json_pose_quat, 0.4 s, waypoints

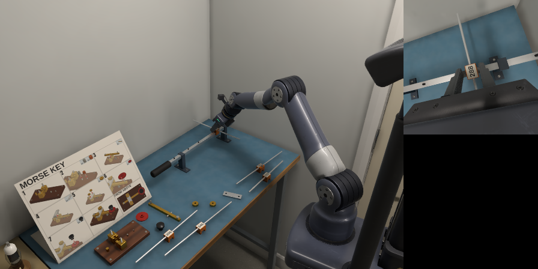R 688 -307 103, 56 -9 -82, -16 -99 0, 36. Base. Camera -30 969 994, 45 -72 -54, -85 -52 -2
{"arm": {"position": [0.688, -0.307, 0.103], "rotation": [0.024, 0.952, -0.074, 0.296], "gripper": 0.036}, "base": [0.000, 0.000, 0.000]}

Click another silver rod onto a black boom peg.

{"arm": {"position": [0.661, -0.301, 0.153], "rotation": [0.049, 0.943, -0.153, 0.293], "gripper": 0.049}}
